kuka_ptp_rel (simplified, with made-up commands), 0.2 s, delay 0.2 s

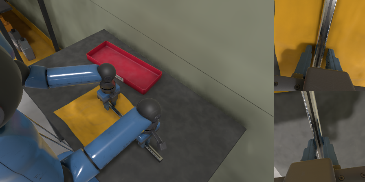R joints -4 -7 106 0 -99 -92, 390 -194 86, 0 0 -100, 100 10 0, 19. L joints -24 -1 88 0 -87 -60, 398 71 21, 0 0 -100, -99 -10 0, 32. Torso joints 816. Base. Camera 140 -423 821, 40 47 -78, 79 -61 4

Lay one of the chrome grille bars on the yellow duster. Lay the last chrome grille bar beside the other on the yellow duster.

R: PTP_REL {A1 -2.34, A2 0.07, A3 -0.16, A4 -0.04, A5 0.07, A6 2.33}
R: GRIP(0.5)
L: PTP_REL {A1 2.64, A2 -0.86, A3 5.05, A4 0.04, A5 -4.18, A6 -2.64}
